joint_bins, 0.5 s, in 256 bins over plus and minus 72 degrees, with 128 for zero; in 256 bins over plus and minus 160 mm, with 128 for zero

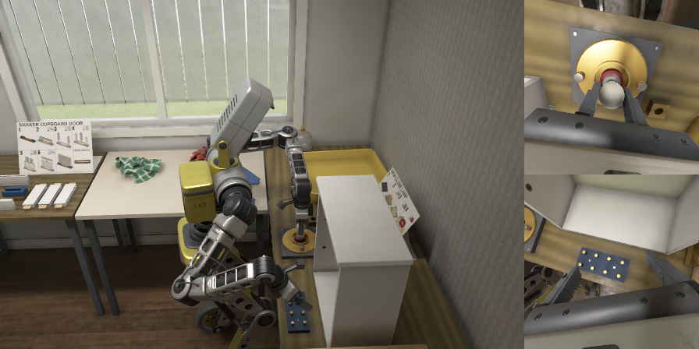R joints -50 23 80 138 -91 92 -31, 187 -437 162, 55 15 -82, 26 -97 0, 110. L joints 90 5 -103 103 -93 77 -98, 328 -51 86, 0 0 -100, 28 96 0, 37. Torso joints 350. Base. Camera -136 -1310 1231, 20 81 -55, 97 -24 -1

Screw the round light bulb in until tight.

128 128 128 128 128 128 128 255 129 128 127 128 128 127 26 82 128 128 128 128
